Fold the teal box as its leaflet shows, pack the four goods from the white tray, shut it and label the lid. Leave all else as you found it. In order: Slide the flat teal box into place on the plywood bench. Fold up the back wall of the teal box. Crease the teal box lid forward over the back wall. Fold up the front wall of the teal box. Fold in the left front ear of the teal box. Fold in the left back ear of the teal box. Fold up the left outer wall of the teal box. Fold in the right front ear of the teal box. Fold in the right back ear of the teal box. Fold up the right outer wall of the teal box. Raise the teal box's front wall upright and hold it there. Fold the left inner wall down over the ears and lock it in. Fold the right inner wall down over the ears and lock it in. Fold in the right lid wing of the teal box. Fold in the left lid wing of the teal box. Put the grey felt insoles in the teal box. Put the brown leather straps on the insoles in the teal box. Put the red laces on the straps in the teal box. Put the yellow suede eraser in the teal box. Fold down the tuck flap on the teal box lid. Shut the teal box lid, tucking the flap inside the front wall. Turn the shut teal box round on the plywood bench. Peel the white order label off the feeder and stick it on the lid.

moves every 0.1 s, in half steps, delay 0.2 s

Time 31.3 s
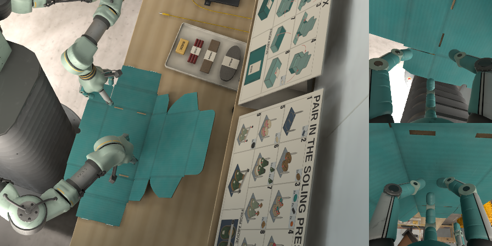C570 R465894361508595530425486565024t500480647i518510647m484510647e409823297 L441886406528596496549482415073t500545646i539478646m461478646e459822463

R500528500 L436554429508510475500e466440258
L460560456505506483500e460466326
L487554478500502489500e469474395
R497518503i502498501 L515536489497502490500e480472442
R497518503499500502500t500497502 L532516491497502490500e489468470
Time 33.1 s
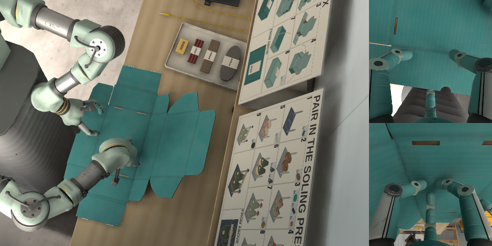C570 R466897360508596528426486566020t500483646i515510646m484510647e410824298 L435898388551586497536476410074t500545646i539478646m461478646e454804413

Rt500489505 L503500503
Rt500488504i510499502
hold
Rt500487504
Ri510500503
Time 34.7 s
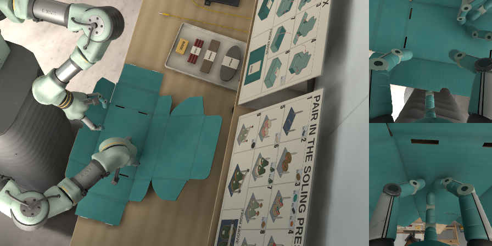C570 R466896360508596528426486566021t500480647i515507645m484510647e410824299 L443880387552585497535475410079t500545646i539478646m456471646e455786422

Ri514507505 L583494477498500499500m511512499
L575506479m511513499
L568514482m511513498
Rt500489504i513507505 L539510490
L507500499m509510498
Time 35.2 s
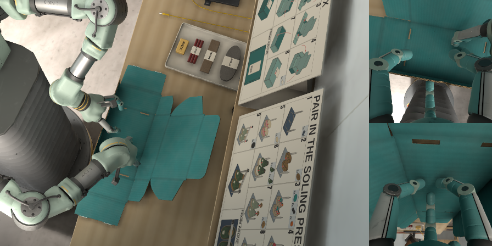C570 R466897360508596528426486566023t500480647i517508646m484510647e410824299 L457879384552585497535475410075t500545646i539478646m460476646e457785430

Ri512508505 L469490507m508508499e493488484
Rt500490504 L440484515m506505500
Rt500490503 L423490519m504503500
Ri512508504 L416500520m501501500
Rt500490503i512509504 L423504519m499499501
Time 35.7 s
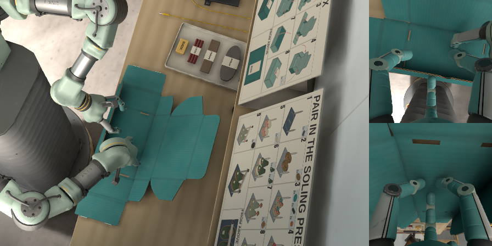C570 R467896360508596528426486566023t500480647i517509647m484510647e410824299 L453878385552585496535475410068t500545646i539478646m468484645e456783428

Rt500491503 L436504515m497498501
L457500511m496497501
L475498507m496496501
Rt500491503i512509505 Lm496496500
hold
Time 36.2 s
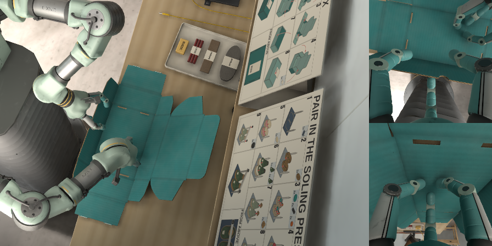C570 R467897360508596529426486566023t500481646i517509646m484510647e410824299 L441878387552585496535475410071t500545646i539478646m464481647e455785421

Ri512510505 L497498501
Rt500492503 Lm499499500
hold
hold
L499496513501506509500t500494494i494503493m506503493
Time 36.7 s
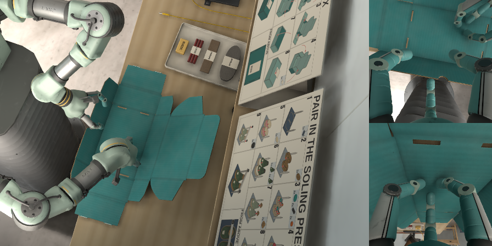C570 R467897360508596529426486566023t500481646i517509646m484510647e410824299 L441878387552585496535475410073t500545646i539478646m461478647e455785421

L500494528503512520500t500490491i490506487m510506487
Ri512511505 L503490551505520536500t500489490i492504492m508504492
Rt500492503 L507490574504528549500t500489497i491505498m508505498
L521496603498538553500t500502501i499501497m501500497e515490752
L536504629491546550500t500502499m501500496e487496788
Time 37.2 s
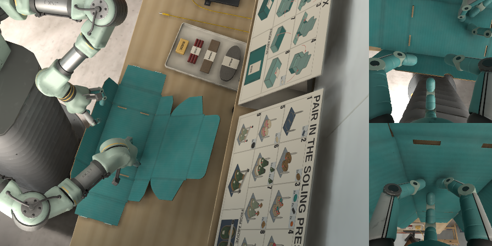C570 R467897360508595529426486566022t500481646i517509646m484510647e410824299 L441878393539592495531482407051t500533637i529483637m471483637e458783436

L548512647483552543500t500502496e453504798
L553518651479552537500t500495495i497502498m503502498e426504768
Rt500492503 L552528633478552532500t500500499i500500499m499500499e423508713
L547540608478550528500t500500499m499500500e436522649
Rt500493503i512511505 L544552584478548523500t500501499i502499500e454546604
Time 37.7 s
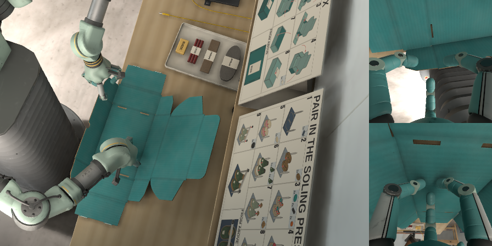C570 R467897360508596528426486566022t500481646i517509646m484510647e410824298 L448880419507598480506480402046t500532634i526485633m474485633e450783487

L531558541480544518500e482566555
Ri512512505 L513560490484540513500e511578509
L505544446489532506500e531576472
L508516421495526502500e537560457
L525488417496522499500e533548451
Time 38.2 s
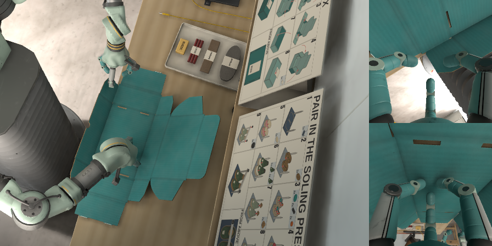C570 R467897360508596528426486566022t500481646i517510646m484510647e410824298 L453891426488594469482467407049t500533633i528484633m472484633e446793498

Re502510505 L544466423498524495500e530528454
L552460424497526492500
L549458416496530490500
L530468404496532490500m502501499
L509480398496532490500
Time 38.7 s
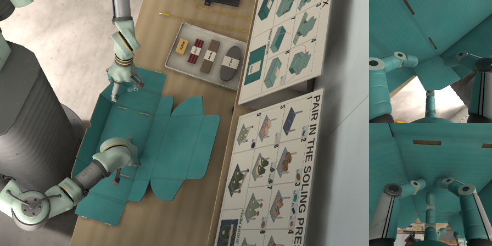C570 R467897360508596528426486566022t500481646i517510646m484510647e410823299 L460887411486594469466466412050t500533633i528484633m470483634e452799489

L483492398497532490500
L461506404497530492500
Rt500492503 L449514419497526492500m502502499
Ri513511506 L446520437496522494500
L465512464497512497500
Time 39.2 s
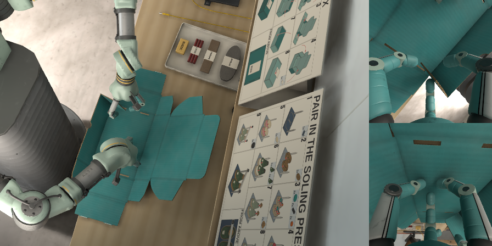C570 R467897360508596528426486566022t500481646i517510646m484510647e410823299 L458886393485594470447467422049t500532633i528484633m472483633e458798473

L491500494500502500500
L523488524501490503500
Rt500492502i513511505 L545480553502482505500
L550482574501476507500m500501501e481486568
L541488586503472508500m499500501e477494579
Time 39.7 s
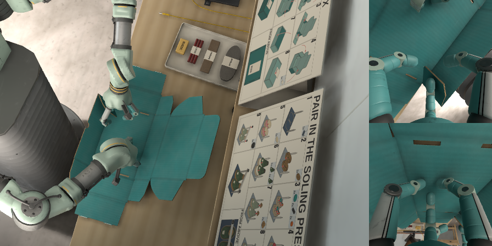C570 R467897360507596528426486566022t500481646i517510647m484510647e410823299 L457886391485594470446467423048t500532633i528484633m473484632e459799471

L526494584503474508500e476494570
Ri514511505 L512500572504476506500m499499500
L505502552502484505500
hold
Rt500494503
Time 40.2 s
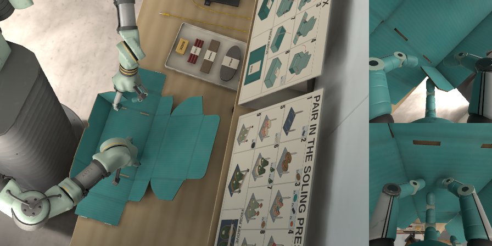C570 R467897360507596528426486566023t500480646i516510647m484510647e410824298 L462885406486594469461466415049t500533633i528484633m472484633e454798484

L499498504
hold
hold
Ri515511505
hold
hold
L497498497
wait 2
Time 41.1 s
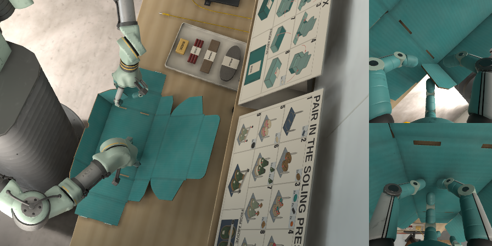C570 R467897360508596528426486566022t500481646i517510647m484510647e410823298 L462885408485594469462466414049t500533633i528484633m472484633e453798486

hold
Ri515510505
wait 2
Ri516510505 L504500506501488503500
L509500515504476506500
L519500527504458510500
L525500538507444516500
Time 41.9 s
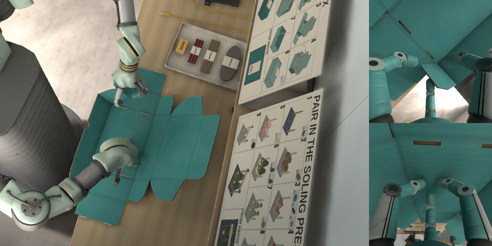C570 R467897360508596528426486566022t500481646i517510647m484510647e410823298 L462885408485594469464466413049t500533633i528484633m472484633e453798486

L533500548507430520500
L535502553510420523500
Rt500494503 L538502554509414525500
Rt500494502 L540502555509412525500
L541500558509412525500
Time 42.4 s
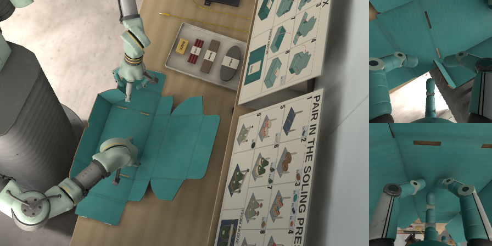C570 R467897360508596528426486566023t500481646i517510647m484510647e410823298 L468886415487594468505468405049t500533633i528484633m472484633e450799493

Ri516509505 L540500555511412526500e485498526
L543504548511412526500
L547508532511412526500
Ri517509505 L556516510510412528500
L563522489510412528500
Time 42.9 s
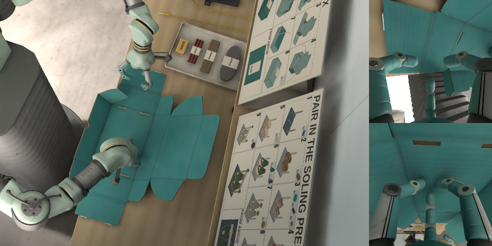C570 R467897360507596528426486566023t500481646i517510646m484510647e410823299 L476886426490594467561479423049t500533633i528484633m472484633e447800498

L569524474508412527500
L570526466508412527500
Rt500495503 L571528464508412527500
L568528459509414525500
L554524440508424523500
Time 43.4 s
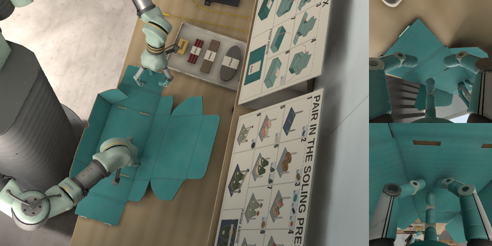C570 R467897360507596528426486566023t500481646i517510646m484510647e410823299 L488891424492594467595497469049t500533633i528484633m472484633e452804490

L533518418507436520500e533514408
L500502409506456513500
L472482415503470508500
L447458440500478504500
L430442461500478504500
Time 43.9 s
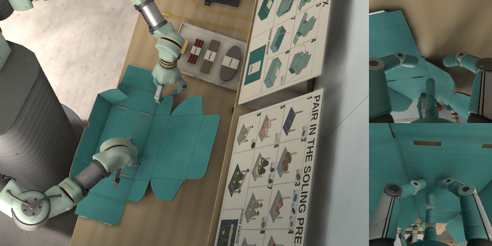C570 R467897360508596528426486566022t500482646i517511647m484510647e410823298 L496895411493594468598512513049t500533633i528484633m472484633e458805475

Rt500493502i517507505 L422440464500474506500
L420444453499472508500
L431458431499472508500
L444472415499472508500
L464490401501472509500
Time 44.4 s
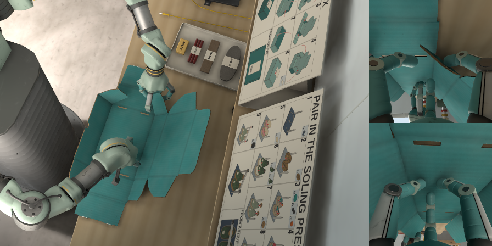C570 R467897360508596528426486566023t500481646i517510646m484510647e410823298 L484885402495594467595515528049t500534634i528484633m472484633e457796476

L483506398499472508500t500498499
L498518409500476506500
L505522429500482504500t500498500
L503510467499492502500
Ri518507506 L495496507500502500500
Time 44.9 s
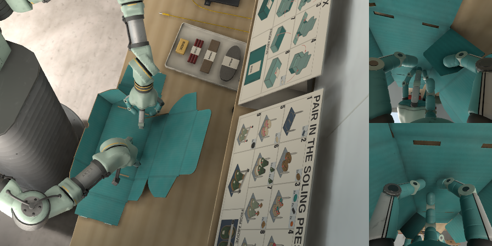C570 R467897360508596528426486566023t500481646i517510646m484510647e410823299 L479885385496594466587520544049t500532633i528484633m472484633e460797462

L491482548499512497500
Rt500494503 L493476577500520494500e486476566
L504482592500524494500t500501500
L516492593500524494500
Ri518508505 L524502579500522496500
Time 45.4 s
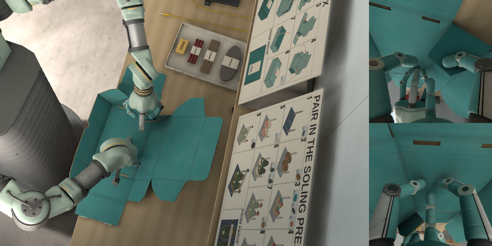C570 R467897360508596528426486566023t500480646i517510647m484510647e410823299 L479884389496594466589519541048t500531633i528484633m472484633e459795468

Rt500495502 L524506559500518496500
L517504537
L508502518501506498500
hold
hold
